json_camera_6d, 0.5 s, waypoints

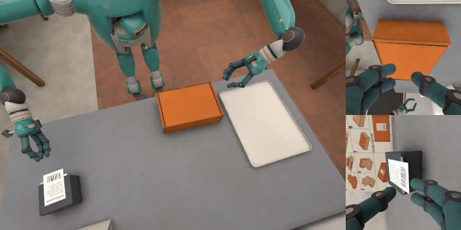R -509 157 621, 30 94 16, -17 -11 98, 20, tips 0 -19 145, 12 18 147, -12 18 147. L 234 -143 676, -62 43 66, 21 90 -39, 22, tips 0 20 146, 12 -19 147, -12 -19 147. Base. Camera 753, -1 -40 -92
{"right": {"position": [-0.509, 0.157, 0.621], "rotation": [-0.938, 0.320, -0.132, -0.175, -0.110, 0.978], "gripper": 0.020, "thumb": [0.000, -0.019, 0.145], "index": [0.012, 0.018, 0.147], "middle": [-0.012, 0.018, 0.147]}, "left": {"position": [0.234, -0.143, 0.676], "rotation": [0.758, 0.099, 0.645, 0.212, 0.898, -0.386], "gripper": 0.022, "thumb": [0.000, 0.020, 0.146], "index": [0.012, -0.019, 0.147], "middle": [-0.012, -0.019, 0.147]}, "base": [0.000, 0.000, 0.000]}

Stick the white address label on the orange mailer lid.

{"right": {"position": [-0.479, 0.227, 0.641], "rotation": [-0.934, 0.330, -0.136, -0.182, -0.112, 0.977], "gripper": 0.024, "thumb": [0.000, -0.021, 0.145], "index": [0.012, 0.020, 0.147], "middle": [-0.012, 0.021, 0.147]}, "left": {"position": [0.234, -0.143, 0.676], "rotation": [0.758, 0.098, 0.645, 0.212, 0.898, -0.386], "gripper": 0.022, "thumb": [0.000, 0.020, 0.146], "index": [0.012, -0.019, 0.147], "middle": [-0.012, -0.019, 0.147]}, "base": [0.000, 0.000, 0.000]}
